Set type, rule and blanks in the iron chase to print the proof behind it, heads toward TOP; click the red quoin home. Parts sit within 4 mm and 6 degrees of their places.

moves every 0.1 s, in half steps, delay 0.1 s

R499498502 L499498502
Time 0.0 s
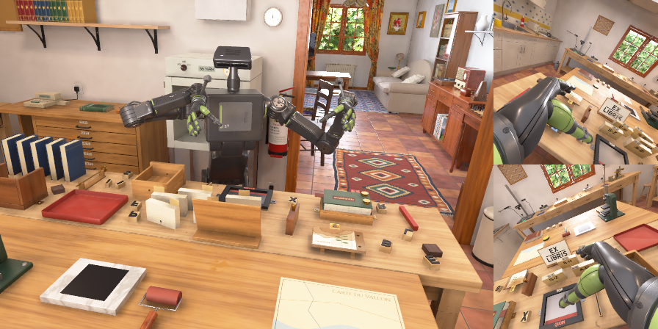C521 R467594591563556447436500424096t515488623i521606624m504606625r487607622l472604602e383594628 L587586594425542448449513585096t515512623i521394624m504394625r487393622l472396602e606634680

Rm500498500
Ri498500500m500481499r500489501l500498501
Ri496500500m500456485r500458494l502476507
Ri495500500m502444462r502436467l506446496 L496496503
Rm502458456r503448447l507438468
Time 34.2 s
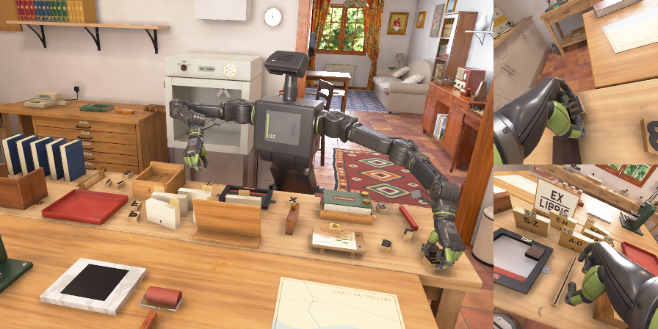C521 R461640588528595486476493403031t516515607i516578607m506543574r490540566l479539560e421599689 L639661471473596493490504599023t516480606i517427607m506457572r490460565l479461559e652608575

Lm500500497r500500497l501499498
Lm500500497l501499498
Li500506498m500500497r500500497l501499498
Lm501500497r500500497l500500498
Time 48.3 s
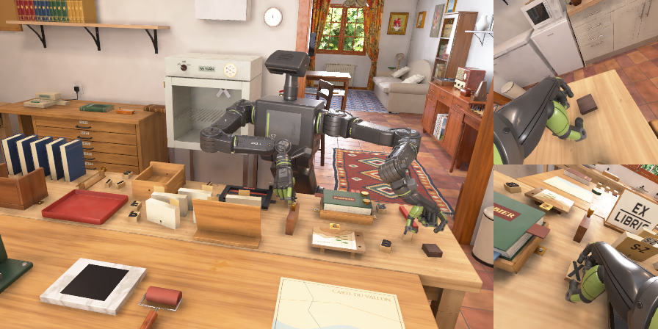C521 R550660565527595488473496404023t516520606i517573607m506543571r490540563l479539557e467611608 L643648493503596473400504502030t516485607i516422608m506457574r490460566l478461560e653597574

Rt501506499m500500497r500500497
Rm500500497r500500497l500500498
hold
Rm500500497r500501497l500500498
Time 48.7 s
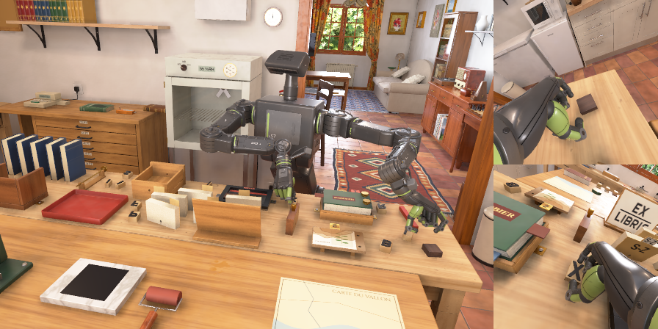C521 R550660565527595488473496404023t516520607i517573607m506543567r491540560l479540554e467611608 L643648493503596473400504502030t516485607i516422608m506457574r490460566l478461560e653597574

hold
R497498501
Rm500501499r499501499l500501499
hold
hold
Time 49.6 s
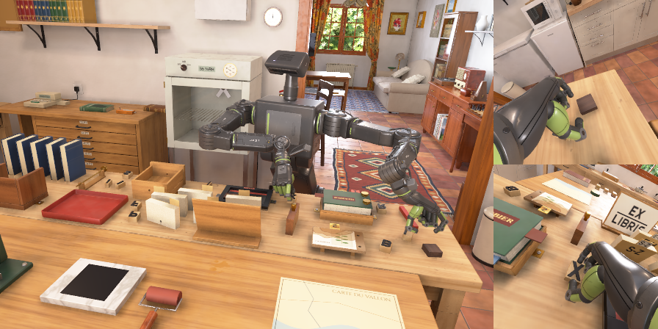C521 R548656565527595488473495404024t517520607i517573607m506545563r490542556l478542551e466609608 L643648493503596473400504502030t516485607i516422608m506457574r490460566l478461560e653598574

R430446513492500503500e441466531
R406454515495498502500e420466551
R395482516499496502500e407484569
R393506515504494500500e414498578
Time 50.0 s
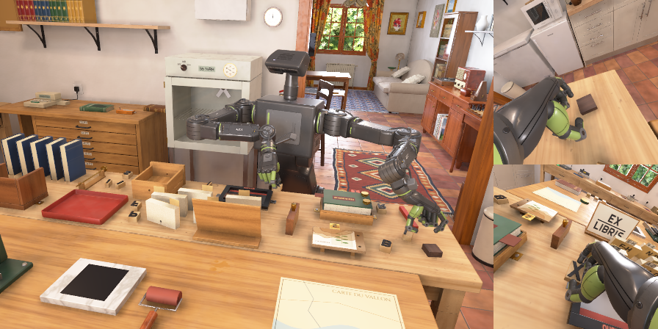C521 R531646567525595483474490404024t517520607i517573608m506545563r490542556l478542551e452601616 L643648493503596472400504502030t516485607i516422608m506457574r490460566l478461560e653597574

R407518513507492499500e428502576
R424520510507494499500e450502563
R446516507507496499500
R466514506507498499500
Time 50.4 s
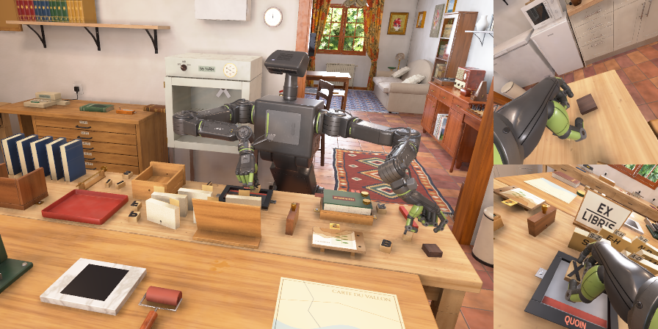C521 R512650569527596489478495403024t517520607i517573608m506545563r490542556l478542551e436601633 L642648493503596472400504502030t516485607i516422608m506457574r490460566l478461560e653597574

R483506503
hold
hold
R496506494498500499500 L504504497
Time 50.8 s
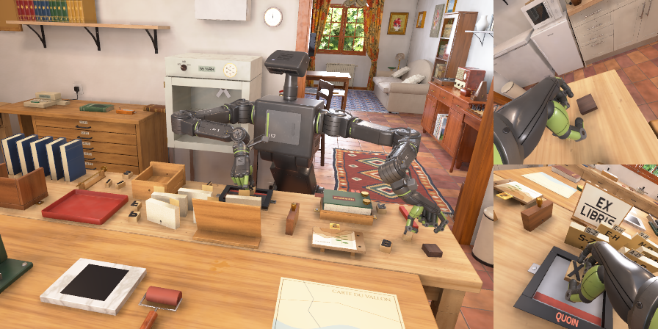C521 R509651570527596492479498402024t517520607i517573608m506545563r490542556l478542551e433602636 L643648493503596473400504502030t516485607i516422608m506457574r490460566l478461560e653597574

R492514485497500496500 L510512494
R491520482 L515520487
R493522483 L519526483
R494520488 L518532486498502499500
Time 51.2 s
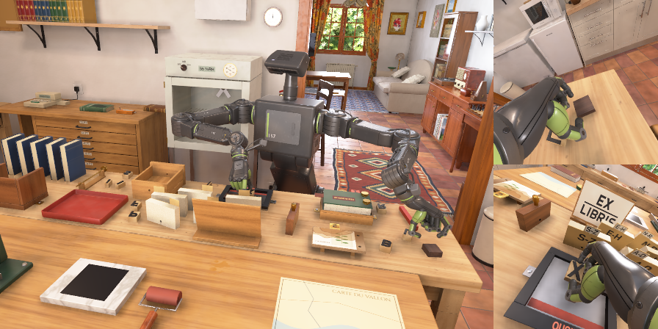C521 R507655566528595491479497402024t517520607i517573608m506545563r490542556l478542551e433604637 L645652490503596473400504502030t516485607i516422608m506457574r490460566l478461560e652598574

R494514495 L511532490
R494510499 L506526496
R491506500 L502516501
R494502499 L499506502
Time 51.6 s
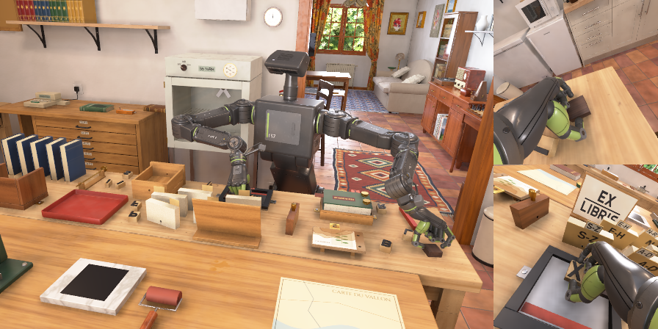C521 R506659564528595491479497402024t517520607i517573608m506545563r490542556l478542551e434606637 L648659488503596472400504503030t516485607i516422608m506457574r490460566l478461560e650601573

L499500502
R498500499
hold
hold
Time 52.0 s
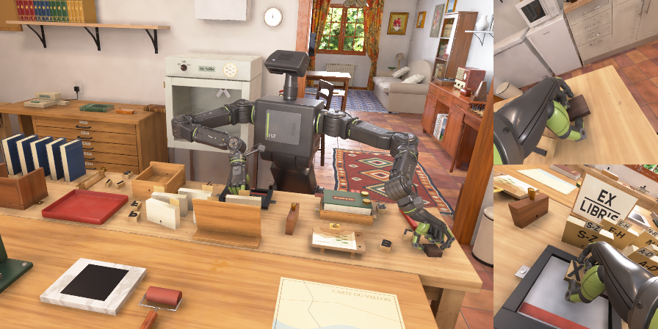C521 R506659564528595491479497402024t517520607i517572608m506545563r490542556l478542551e433607637 L648660488503596472400504503030t516485607i516422608m506457574r490460566l478461560e650601572

Lt501496499i501505500
Lt501495499
Li501505500
Lt500496500i500505500
Lt500499500i500502499
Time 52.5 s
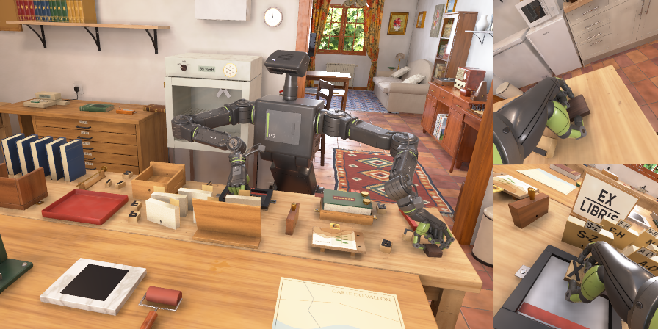C521 R506659564528595491479497402024t517520607i517572607m506545563r490542556l478542551e434607637 L648660488503596472400504503024t516481606i517426608m506457574r490460566l478461560e650601572

Lt500497500i500503499m500500498r500500498l501500498
Lt500495499i501505498m500500497r500500497
Lm500500497l501500497
Lt501494498i501506498m500500497r500500497
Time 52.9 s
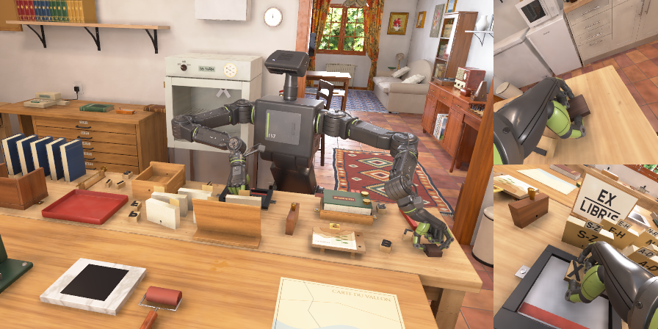C521 R506659564528595491479497402024t517520607i517572607m506545563r490542556l478542551e434607637 L648660488503596472400504503023t516480607i517427607m506457572r490460564l479461558e650601572

Lt501493498i501507498m500500497r500500497l501500497
Lm500500497
Lm500500497r500500497l500500498
Lm500500497l500500498
R499498502
Lm500500497r500499498l500499498
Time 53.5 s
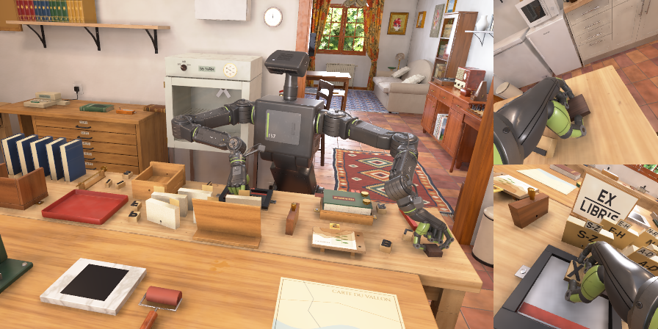C521 R506659564528595491479497402024t517520607i517572608m506545563r490542556l478542551e433607637 L648660488503596472400504503023t517480606i517427607m506457566r490460559l479461554e650601572

hold
hold
Lm500499499r500499499l500499499
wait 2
Lm500499499r499499499l500499499
Rt500506498i500495499r500501500
Rt500503499i500498500 L496486505
R497498501t500499500i501500500r500499500 L492472507
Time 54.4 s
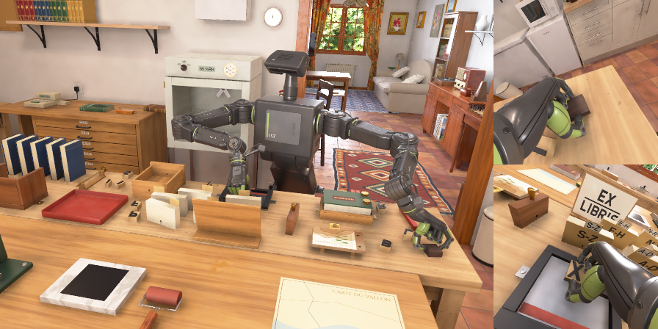C521 R506659564528595491479497402024t517520607i517572608m506545563r490542556l478542551e434607637 L648660488503596472400504503023t517480606i517427607m506455563r490458556l478458551e650601572

Rt500497500i500502500r500499500 L481456513501502498500
R497498501t498496501i500504500 L465442521501508498500
R496490503t499496501i499505499 L450428530499516497500
R494476504t499497501 L438416537499522497500
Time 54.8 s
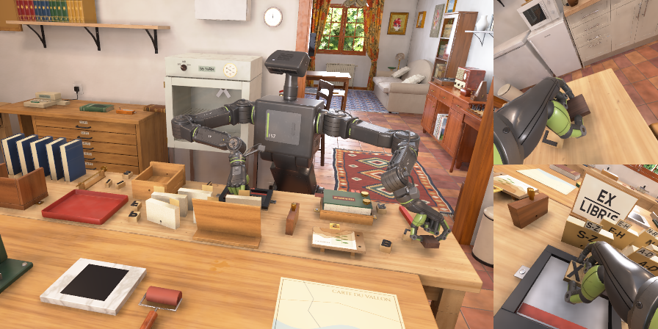C521 R506659564528595491479497402028t517517607i517574608m506545563r490542556l478542551e433607637 L643652490503596472400505506023t517480606i517427607m506455563r490458556l478458551e652599574

R485460508497494501500t500499500m500499502r500500502l500499501 L427412541499526497500
R472450513496484500500m500499506r500499504l500499503 L419420543499530497500
R462446515494472499500t500501499r500499507l501498504 L406438548499534497500e501482503
R457446515493462501500m500500506r500499506l501499505 L395460552499538497500e498484499
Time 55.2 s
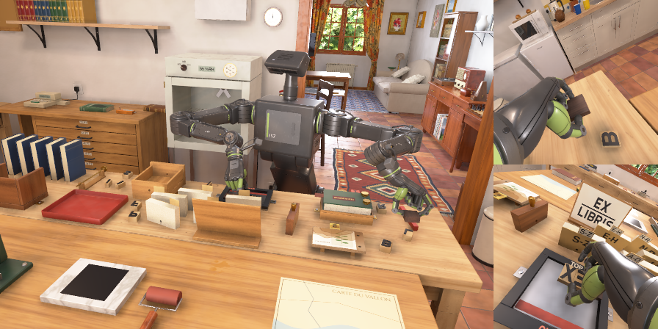C521 R502652565528595491484495401032t516514608i516578607m506544565r490542558l478541552e430603641 L628634499500596471403508525023t517480606i517427607m506455563r490458556l478458551e655595577

R454452513494458499500m500500506l500499503 L393480553498540499500
R454458513495454497500r500500502 L392492555500542500500
R454466513496454498500m500500503r500500502l500500502 L394498556500542500500
R453472515497454501500 L392500559500544500500
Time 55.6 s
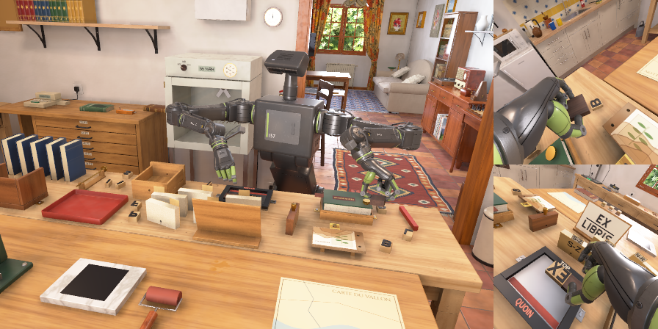C521 R493642568531595497515491402031t516515607i516578607m506544573r490541564l478539556e425596654 L605628510492595471415509552023t517480606i517427607m506455563r490458556l478458551e653593575

R453480515498454499500m500500501r500500502 L394500560499546502500e479490483
R453488515500452500500l500500502 L397498562499546502500
R453492515500452500500 L398496564501546503500
R455494516502452501500e505510485 L400498565501546503500
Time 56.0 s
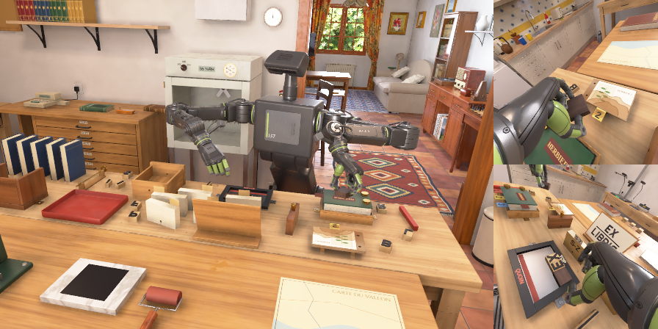C521 R482638571531595507548491413031t516515607i516578607m506544574r490540566l478539558e424598657 L581629524483595474438510578023t517480606i517427607m506455563r490458556l478458551e649592571

R455498516504452502500e508500473 L400498565501544503500
R453500515503452504500 L401498568501544503500
R450502516503454504500 L404500571504544502500
R450504516505456504500 L404500571504542502500e437490470
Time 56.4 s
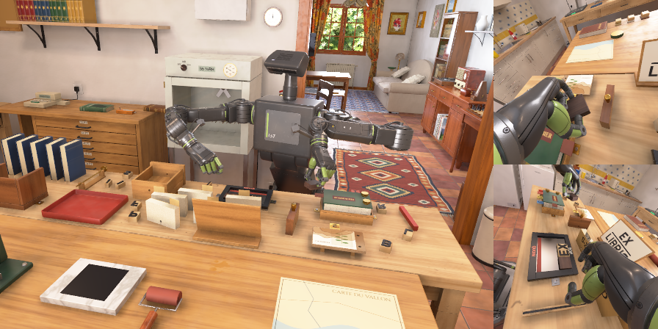C521 R471637575526595520576493435031t516515607i516578607m506544574r490541566l478539560e425599652 L558629539474595482468509594023t517480606i517427607m506455563r490458556l478458551e639591565

R452508517504460506500 L405510570503538504500e432494470
R456510514503468508500 L407524569503536504500e427504472
R464510511503476508500 L414544563504534502500
R472510511502482505500 L424560557504532502500
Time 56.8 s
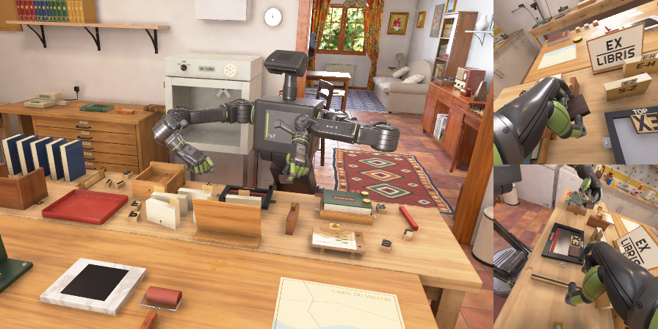C521 R460639578516595528592497460031t516515607i516578607m506544574r490541566l478539560e428599646 L536632555469595493497506600023t517480606i517427607m506455563r490458556l478458551e624590558

R485504508501490503500 L436566547502526501500
R496500505 L449560538502520501500
L462546528502514501500
L473532518502510501500
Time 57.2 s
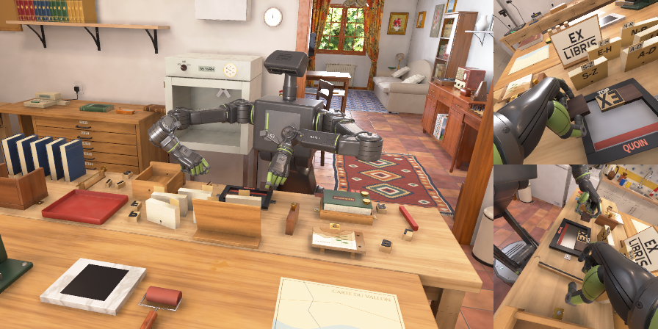C521 R455641580511595531595499468031t516515607i516578607m506544574r490541566l478539560e429600644 L521646566468595502518504598023t517480606i517427607m506455563r490458556l478458551e610599555

L486518511
hold
hold
hold
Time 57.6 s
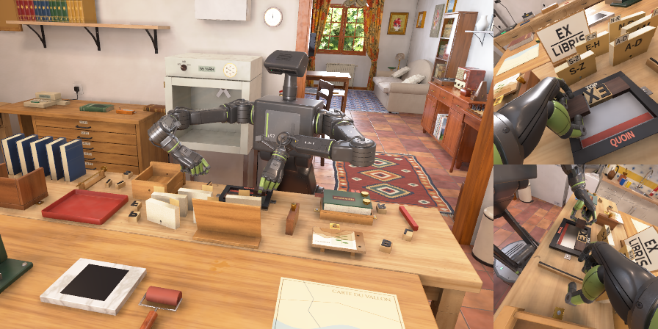C521 R455641580511595531595499468031t516515607i516578607m506544574r490541566l478539560e429600644 L517651569468595504522503598023t517480606i517427607m506455563r490458556l478458551e606602555

hold
hold
R504500500 L504498500
hold
L504498500
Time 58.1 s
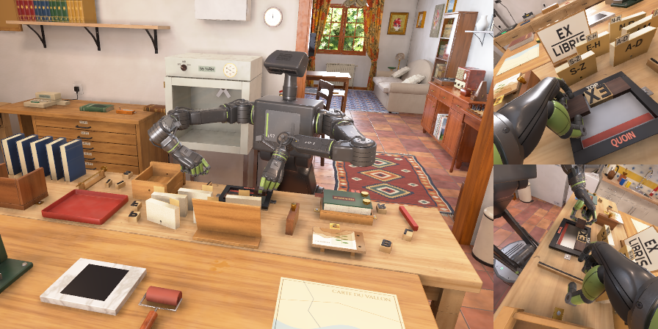C521 R455641579511595531595499468031t516515607i516578607m506544574r490541566l478539560e429600644 L518651569468595504522503598023t517480606i517427607m506455563r490458556l478458551e606602555

Le503490499
hold
L500498500
L499502497502502501500
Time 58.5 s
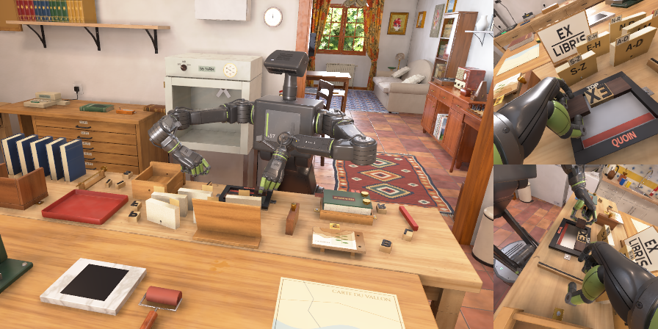C521 R455641579511595531595499468031t516515607i516578607m506544574r490541566l478539560e429600644 L518650568468595504522503598023t517480606i517427607m506455563r490458556l478458551e607601555

L499504493501504503500
L499504493500502504500
L501504494500502504500
L501506494501502503500
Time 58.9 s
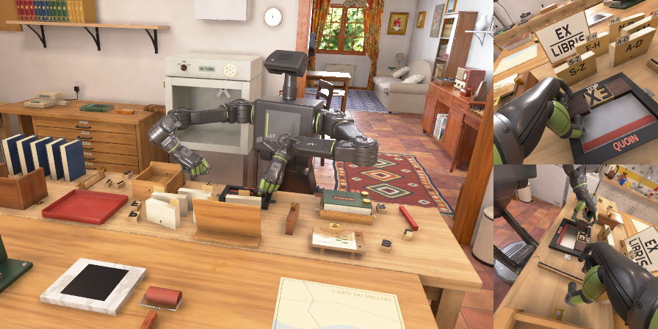C521 R455641579511595531595499468031t516515607i516578607m506544574r490541566l478539560e429600644 L517652567466594505524503597023t517480606i517427607m506455563r490458556l478458551e608602555

L499506493
L499506493
L499506493
L499506493
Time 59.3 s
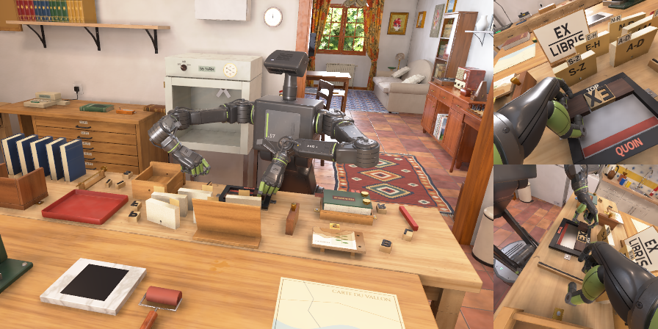C521 R455641579511595531595499468031t516515607i516578607m506544574r490541566l478539560e429600644 L516653565465594506524503597023t517480606i517427607m506455563r490458556l478458551e610603555

L497504496
L494502499
L496504500499500502500
L500506500
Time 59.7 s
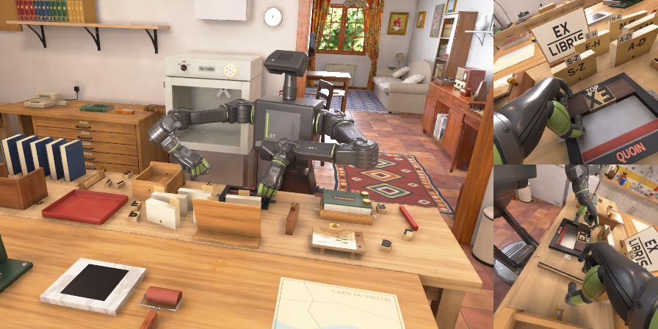C521 R455641579511595531595500468031t516515607i516578607m506544574r490541566l478539560e429600644 L515655564465594506524503597023t517480606i517427607m506455563r490458556l478458551e609604555

L502508501497500501500
L503508499
L503508499497502501500
L501510498495500502500
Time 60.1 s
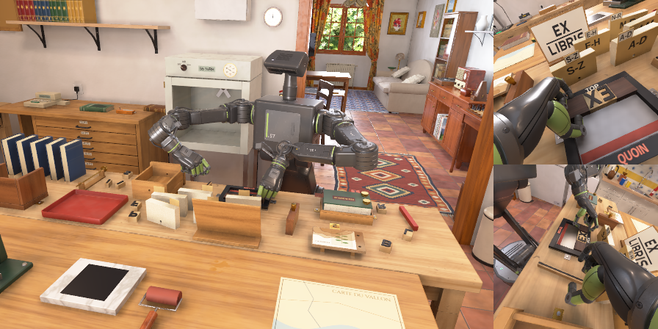C521 R455641579511595531595499468031t516515607i516578607m506544574r490541566l478539560e429600644 L515657564465593505524504597023t517480606i517427607m506455563r490458556l478458551e609606555

L502506501497500501500
L502500501
Lt499493497i501507499r500499499
hold
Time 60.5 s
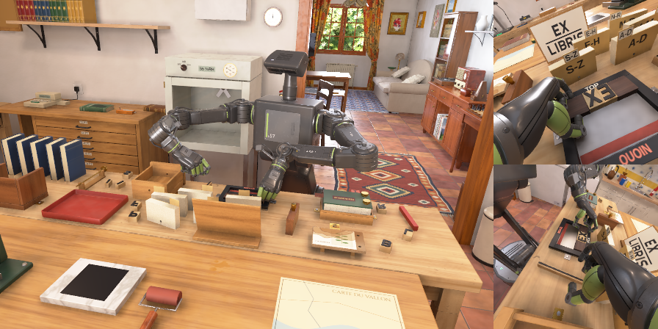C521 R455641579511595531595499468031t516515607i516578607m506544574r490541566l478539560e429600644 L515658563464593504525506597023t517480606i517427607m506455563r490458556l478458551e609607555

Rt500503499i500497500 Lt499494498i501506499r500499500
R507508503t501509500i500494501 Lt500498499i501503499
R512520508500498500500t500503500i500497500m500500499r500500499l501500499 Lt500501500i500500499r500501500
R515536514t501504500i501495501m499500500r499500500l501500500 Lt498503500i499498499r500501500
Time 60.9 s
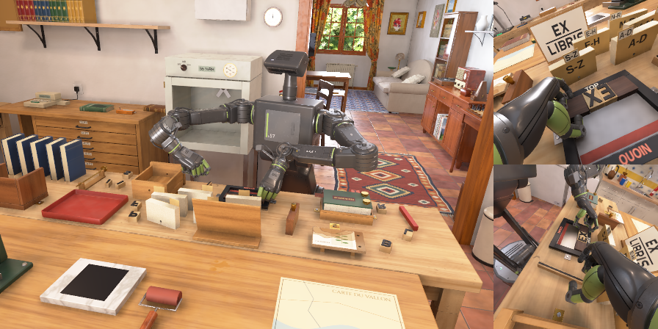C521 R456642580511595531595499468024t516520607i516574608m506544574r490541566l478539560e429600644 L515658563464593503525506597024t517480606i517427608m506455563r490457556l478458551e609607555

R521550517499498502500i501495500m500500501 L502496501t499505501i499496500
R521556517m500500501 L503484499
R517554515t500502500i500496500e497518505 L504470500i500497500m500501502r500501502l500501501
R513544511500500500500t500503500 L512452499498500499500m500501506r500503503l500502504
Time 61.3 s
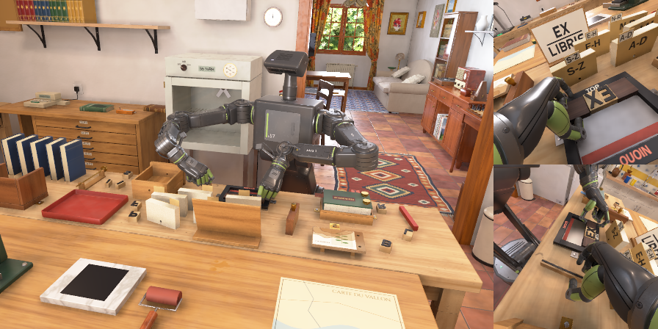C521 R460654583510595531595500470019t517522607i517569608m506544575r490540566l479539559e428605647 L515656563464593503525506597030t516484607i516423608m506455563r490458556l478458551e609606555

R506532505t500504500i500495500 L520432496497500501500i500499500r500501506l501502506e522454500
R504516502i501495500 L537418487497502501500m500500506l501501504
Rt501503500i501495500 L555412478496504500500m500500506r500500503
Rt501503500i501495500 L577432464496504500500r500500502l500500502
